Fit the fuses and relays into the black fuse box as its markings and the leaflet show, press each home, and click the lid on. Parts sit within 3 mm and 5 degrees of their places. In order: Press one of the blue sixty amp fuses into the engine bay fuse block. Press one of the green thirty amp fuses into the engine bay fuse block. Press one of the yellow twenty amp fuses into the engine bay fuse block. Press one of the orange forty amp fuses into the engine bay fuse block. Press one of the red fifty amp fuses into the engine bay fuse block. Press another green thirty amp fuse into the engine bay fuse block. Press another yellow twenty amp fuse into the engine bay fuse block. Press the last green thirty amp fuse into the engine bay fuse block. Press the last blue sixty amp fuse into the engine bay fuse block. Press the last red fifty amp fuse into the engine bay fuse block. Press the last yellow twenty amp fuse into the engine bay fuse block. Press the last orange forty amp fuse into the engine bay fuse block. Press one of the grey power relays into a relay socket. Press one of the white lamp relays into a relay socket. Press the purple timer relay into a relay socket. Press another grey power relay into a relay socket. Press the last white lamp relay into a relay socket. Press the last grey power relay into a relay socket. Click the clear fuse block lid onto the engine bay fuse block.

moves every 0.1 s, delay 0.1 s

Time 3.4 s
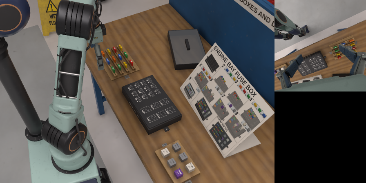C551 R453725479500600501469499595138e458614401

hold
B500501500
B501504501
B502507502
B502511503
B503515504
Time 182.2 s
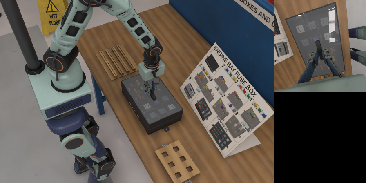C551 R513760459502600501411502454015e465617445

R500512500
R500513500
R500509500
R500505500
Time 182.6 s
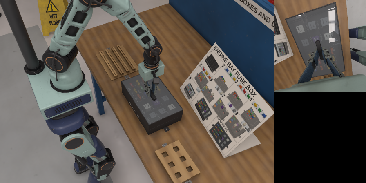C551 R513760459502600501411502454015e465617445

R500502500
R500499500
R500498500
hold
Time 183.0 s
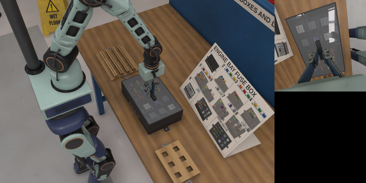C551 R513760459502600501411502454015e464617445

hold
R500499500500499500526
hold
hold
hold
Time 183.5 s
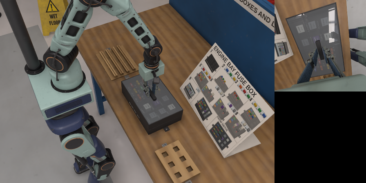C551 R513760459502600501412502453036e464617445

hold
hold
R500497500
R500492500
R499485500500500500540
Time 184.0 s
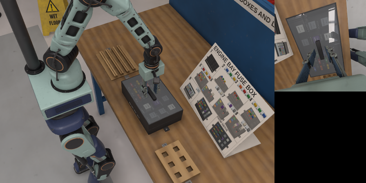C551 R513758459502600501412502453042e463616445

R497477500
R495470500
R492466500
R488466499
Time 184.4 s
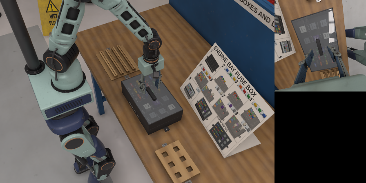C551 R512748459502600501412502453074e451611447

R486470499
R486476500
R487482499501500501500
R490488499
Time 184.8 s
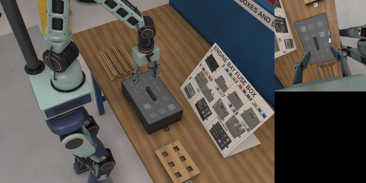C551 R506735459503600501412503453082e437607452

R493492499
R496496500
hold
hold
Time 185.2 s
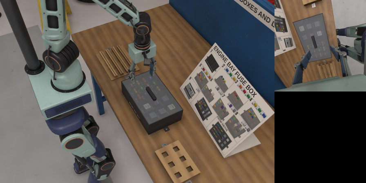C551 R503732459502600501411503454082e433607454

hold
hold
hold
hold
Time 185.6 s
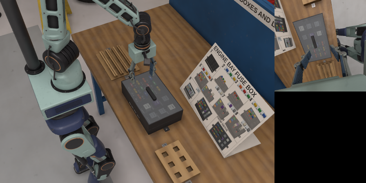C551 R503732459502600501411502454082e434607454

hold
hold
hold
hold
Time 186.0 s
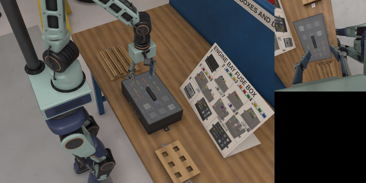C551 R503732459502600501411502454082e434607454

hold
hold
hold
hold
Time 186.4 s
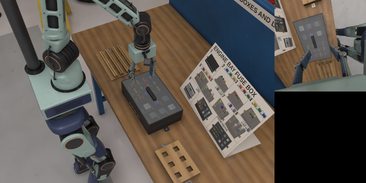C551 R503732459502600501411502454082e434607454

done
